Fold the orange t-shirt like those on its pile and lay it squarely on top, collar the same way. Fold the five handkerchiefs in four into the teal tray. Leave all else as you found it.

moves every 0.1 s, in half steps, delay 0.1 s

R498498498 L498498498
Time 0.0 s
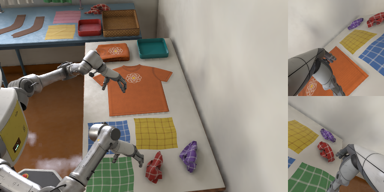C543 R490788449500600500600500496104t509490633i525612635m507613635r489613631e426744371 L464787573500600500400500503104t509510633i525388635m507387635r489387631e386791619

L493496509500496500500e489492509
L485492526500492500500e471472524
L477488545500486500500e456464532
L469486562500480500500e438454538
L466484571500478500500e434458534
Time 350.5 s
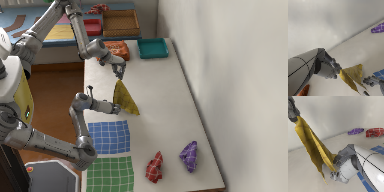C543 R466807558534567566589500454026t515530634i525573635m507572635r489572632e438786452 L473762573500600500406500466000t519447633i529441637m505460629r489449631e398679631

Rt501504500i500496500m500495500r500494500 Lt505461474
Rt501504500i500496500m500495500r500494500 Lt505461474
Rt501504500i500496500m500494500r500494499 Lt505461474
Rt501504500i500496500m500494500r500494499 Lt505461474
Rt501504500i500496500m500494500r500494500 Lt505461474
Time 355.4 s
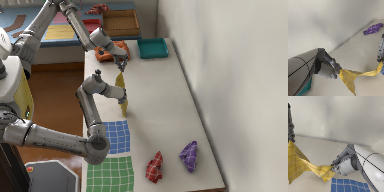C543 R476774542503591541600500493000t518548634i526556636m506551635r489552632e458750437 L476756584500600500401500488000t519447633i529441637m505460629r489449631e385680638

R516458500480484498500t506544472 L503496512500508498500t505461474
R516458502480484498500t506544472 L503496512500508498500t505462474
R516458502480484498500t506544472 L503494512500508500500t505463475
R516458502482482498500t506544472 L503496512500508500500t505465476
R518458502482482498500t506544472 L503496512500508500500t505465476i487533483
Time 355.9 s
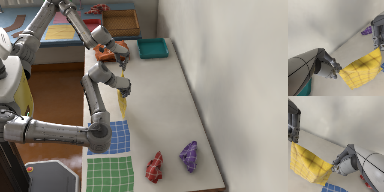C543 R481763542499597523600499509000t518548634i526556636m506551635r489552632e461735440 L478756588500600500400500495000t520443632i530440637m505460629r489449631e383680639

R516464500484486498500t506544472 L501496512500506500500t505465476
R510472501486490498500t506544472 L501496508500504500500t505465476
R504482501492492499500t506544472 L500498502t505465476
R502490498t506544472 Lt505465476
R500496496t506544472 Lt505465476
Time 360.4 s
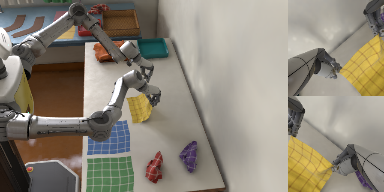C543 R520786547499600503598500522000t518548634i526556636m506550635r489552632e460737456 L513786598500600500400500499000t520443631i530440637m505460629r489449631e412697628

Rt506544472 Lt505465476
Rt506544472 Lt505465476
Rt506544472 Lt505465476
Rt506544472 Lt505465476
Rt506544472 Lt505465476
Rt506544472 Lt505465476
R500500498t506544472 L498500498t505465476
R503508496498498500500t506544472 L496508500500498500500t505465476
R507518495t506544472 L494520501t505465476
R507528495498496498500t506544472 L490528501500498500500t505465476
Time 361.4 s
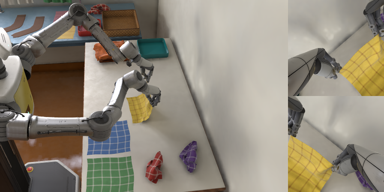C543 R520787547499600502597500522000t518548634i526556636m506550635r489552632e460737456 L513787598500600500400500499000t520443631i530440637m505460629r489449631e412697628

R503532492498496496500t506544472 L484532502502496498500t505465476
R497530488499496492500t506544472 L476530499501496492500t505465476
R486528486501496490500t506544472 L467526496500498486500t504466476
R474526483502498486500t506544472e498524470 L459522497500498484500t504466476
R464524482504500483500t506544472 L455522495500498484500t504466476
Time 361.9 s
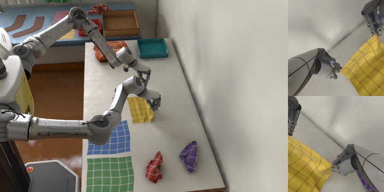C543 R521795546504600501596496526000t518548634i526556636m506550635r489552632e459743455 L509795598505600501400505496000t520443631i530440637m505460629r489449631e409706633

R462522483504498485500t506544472 L457522495500498486500t504466476
R464524482504498487500t506544472 L459522497501498488500t504466477e472536522
R466522484504500487500t506544472 L459522497501498488500t504466477e472534520
R466522486503500488500t506544472 L459522497501498488500t504469478e470540520
R464522486503498488500t506544472 L461522495501498488500t504470479e474538517
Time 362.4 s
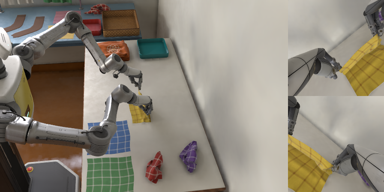C543 R511802543518598506595481527000t518548634i526556636m506550635r489552632e458750446 L498801596518598501402519495000t521439630i531438638m505460629r489449631e399717641

R464520486504498487500t506544472 L461520497500498486500t503470479
R464524484504500487500t506544472 L461520495500498486500t503470479
R466524486503500488500t506544472 L461522495501500488500t503470479
R468524486503500490500t506544472e488526487 L461524497501500490500t503470479
R468524486503500490500t506544472e489524489 L463526496501500490500t503470479
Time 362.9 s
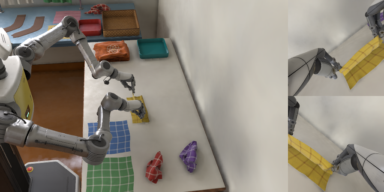C543 R501808541530595509591469527000t518548634i526556636m506550635r489552632e454761440 L488808594531595502405531494000t521439630i531438638m505460629r489449631e390728646

R468524488503500490500t506544472e487528490 L463526496503498488500t503470479
R468526488503500490500t506544472e487530492 L465524496501498488500t503471479
R474520489503502492500t506544472 L471520497501500492500t503471479
R483516490503502494500t506544472 L478516499501500494500t503471479
R491508491501500496500t506544472 Lt503471479
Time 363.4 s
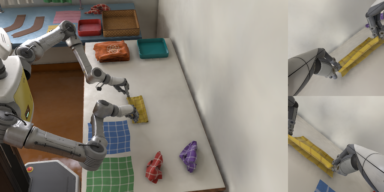C543 R494814540538592512588460526000t518548634i526556636m506550635r489552632e451767439 L480814592540592503409540494000t521439630i531438638m505460629r489449631e385736647

R497502492t506544472 Lt503471479
Rt506544472 Lt503471479
Rt506544472 Lt503471479
R501496494t506544472 Lt503471479
R507488495498502502500t506544472 L504488503500500502500t503471479
R514480496499502504500t506544472 L512478503500500504500t503471479
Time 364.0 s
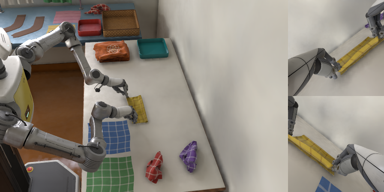C543 R493815540539591512587459526000t518548634i526556636m506550635r489552632e451768438 L480815592541591503409541494000t521439630i531438638m505460629r489449631e385736647

R520470498499502504500t506544472 L520468502501500506500t503471479
R524464497497500506500t506544472 L524464501501500506500t503471479e520464496
R528464499497500506500t506544472 L528462501501500508500t503471479e523462493
R530466500497502508500t506544472 L532464502501500510500t503471479
R535464504497502510500t506544472 L537466504499500510500t503471479
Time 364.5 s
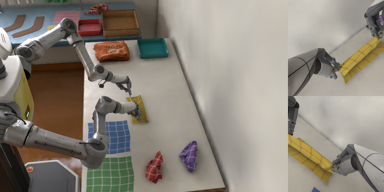C543 R499808540534593510589464527000t518548634i526556636m506550635r489552632e454762439 L485808592536593502407536494000t521439630i531438638m505460629r489449631e389729646

R539464505497500510500t506544472e516460516 L543466507499500512500t503471479
R545466507497500512500t506544472e516456518 L547466508499500512500t503471479
R545468507497500512500t506544472e515458522 L547466508499500512500t503471479
R539472505496500513500t506544472e511464525 L539472507502500514500t503471479
R529478503497500510500t506544472 L529480507501500510500t503471479
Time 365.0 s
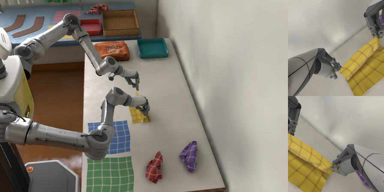C543 R510800543523597506593477528000t518548634i526556636m506550635r489552632e458749445 L498799595523597501403523494000t521438629i531438638m505460629r489449631e398718642

R512492499500502502500t506544472 L510492503500500500500t503471479
R496508497503502492500t506544472 L494508499501498490500t503471479
R481526492506500483500t506544472 L477528497502498482500t503471479
R472540489506500479500t506544472 L465540494503500477500t503471479
R469540490506500479500t506544472 L463542492501500478500t503471479
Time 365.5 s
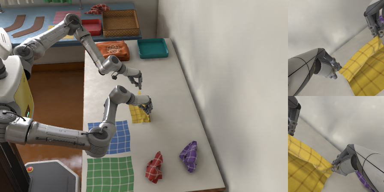C543 R512801543525596507593474527000t518548634i526556636m506550635r489552632e457752445 L499800595527596502404527494000t521438629i531438638m505460629r489449631e397722642

R469536490506500481500t506544472 L463536494502500480500t503471479e475554509
R468532488506500481500t506544472 L463534492502500482500t503471479
R466532488506500483500t506544472e484536488 L463530492500500482500t503471479
R464530488506500483500t506544472 L461530493500500484500t503471479
R464526488504500485500t506544472 L459528493500500484500t503471479
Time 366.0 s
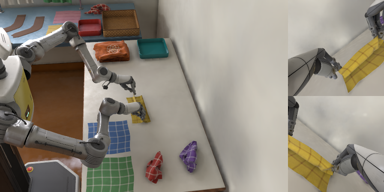C543 R503811541543589512586455525000t518548634i526556636m506550635r489552632e452766440 L490811593545589503411545494000t521438629i531438638m505460629r489449631e388738646

R471522490504500487500t506544472 L465522494500500486500t503471479
R479514491503500490500t506544472 L473514495501500490500t503471479
R489506493t506544472 Lt503471479
Rt506544472 L494500499t503471479
R500500496t506544472 L496498500500500498500t503471479
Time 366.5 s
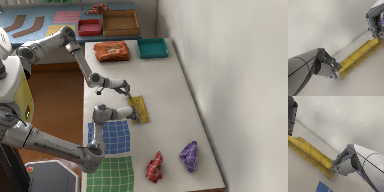C543 R497815540551585514581447524000t518548634i526556636m506550635r489552632e449771439 L484815592552585504415553495000t521438629i531438638m505460629r489449631e384744646

Rt506544472 Lt503471479
Rt506544472 Lt503471479
Rt506542474i492472486m499488493 Lt503472480i488529487m500500499r500499501
Rt502525486i495485493m500499497r500508501 Lt500489491i491522491m501489503r500491502
Rt498495498i499507499m500514501r500519501 Lt495520503i495501497m501473507r500481502
Rt496475500i501523500m500528502r500530501 Lt493541505i494481498m501462507r500473500
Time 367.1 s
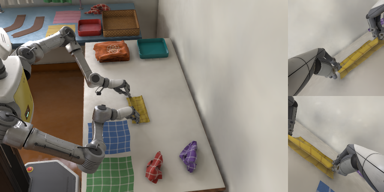C543 R497815540551585514581447524000t518548634i525557637m506552634r489556632e449771439 L484815592553585503415553494000t521438628i532442637m506456629r489444632e384744646

Rt495469500i500524499m500525501r500522500 Lt493542506i495476500m501472504
Rt496473501i499520499m500519500r500512499 Lt494533503i498479500m500482501r500488498
Rt498490500i499507499 Lt498511501i498492500m500493500r500495499
Rt499494501m500504500r500501499 Lt499508500i499499499
Rt499495501i500499500
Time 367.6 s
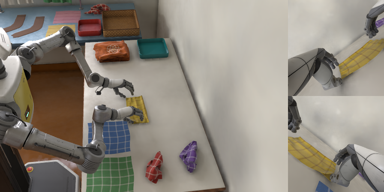C543 R498815539551585514581447524043t514523633i525582635m506582635r489581632e449771439 L484814592553585504416553494042t514477634i525418636m507419636r489419631e384744646

Rt499494501 Lt499507500i500501500
Lt499508501
Rt499493501
Lt499508501
Rt499493501 Lt498509501
R498502498500500502500t499492501 L498502496500500502500
R498500498499500506500 L496500497501500508500
R496498499497500512500 L494498497499500512500t498509501
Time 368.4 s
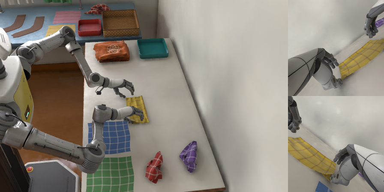C543 R498815540549586514583449524044t514522634i525582635m506582635r489582631e449770439 L484814592551586504414551494044t514479634i525419636m507418636r489418631e384743646

R492498497496500515500t499492500 L491498495498500514500t498509501e510476501
R490496497496500515500e508484503 L489498493498502516500
R490496497498500514500t499494500e508484503 L489496495500502516500
R490496497498500514500 L490496497500500514500
R488496497496500515500t500499500 L487496496500500514500t499503500
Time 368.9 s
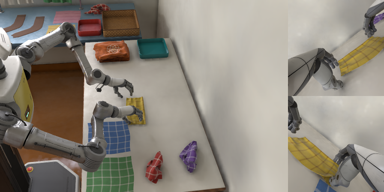C543 R495815539538592512588460525051t513515634i525582635m506582635r489582631e451767438 L481814592539592502408539495050t513485635i525419636m507418636r489418631e386737647

R486496498496500515500t501503500 L487496496500500514500t500501500
R483496496496500515500t501505500 L485496496500500514500t501497500
R481496494496500515500t501505500 L483496494500500516500t501494500
R479498494496500515500 L481496494500500516500
R477498495496500515500 L481496496500500514500
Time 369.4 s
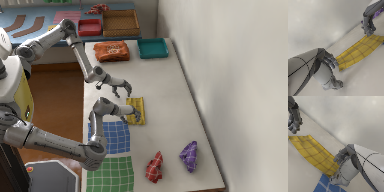C543 R490815538523597507593476527047t513519634i525582635m506582635r489582631e452765438 L477814591525597502403525494047t513482635i525419636m507418636r489418631e387730647

R477498495496500515500t500501500 L479500496498500516500t500498499
R477496495496500513500 L479498496500500516500
R479492493496500513500e506484503 L479492496500500514500
R479484493496500515500 L480484498500500514500
R477474493496500515500 L478474499500500516500
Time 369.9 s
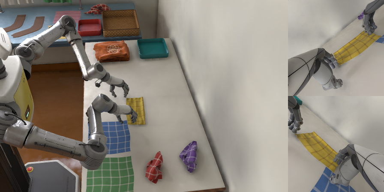C543 R484813537510599503596489528046t514520634i525582635m506582635r489582631e453762438 L471813590511599500401511494045t514480634i525419636m507418636r489418631e387724647

R479470493496500515500 L478470499500500514500
R487480496 L486480498499500508500
hold
L500498498
R500498498
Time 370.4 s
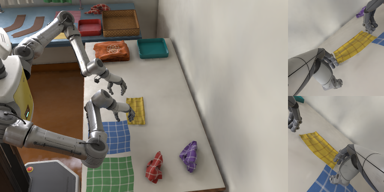C543 R481810536504600502596496528046t514520634i525582635m506582635r489582631e454760438 L468810591504600500400504494045t514480634i525419636m507418636r489418631e386719647

hold
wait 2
R500496498
hold
hold
L500496498
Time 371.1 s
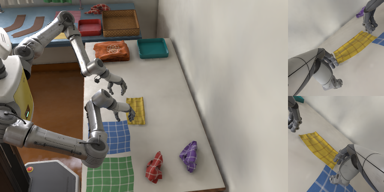C543 R481809536503600501596496528046t514520634i525582635m506582635r489582631e454760438 L468810590504600500400504494045t514480634i525419636m507418636r489418631e387719647

R498494496 L503492494500506500500
R499490492498498502500 L507486489500512502500
R501486490 L510480485502518502500
R501484488 L514476482502522502500e515476492
R500482486500500502500 L516474480500526502500e517472490
